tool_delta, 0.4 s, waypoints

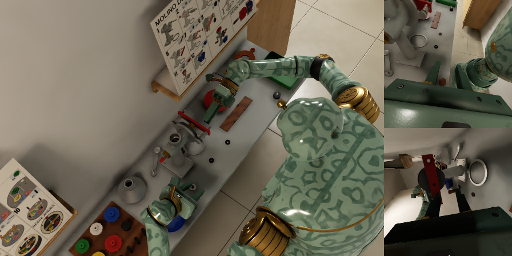R -39 1387 778, -58 31 -75, 11 94 31, 35. L -82 1381 518, 50 61 62, 78 0 -63, 37. Base. Camera 2315, -6 88 47, 100 7 0

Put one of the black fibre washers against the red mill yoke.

R481516505467494490500 L500500500 B500500500
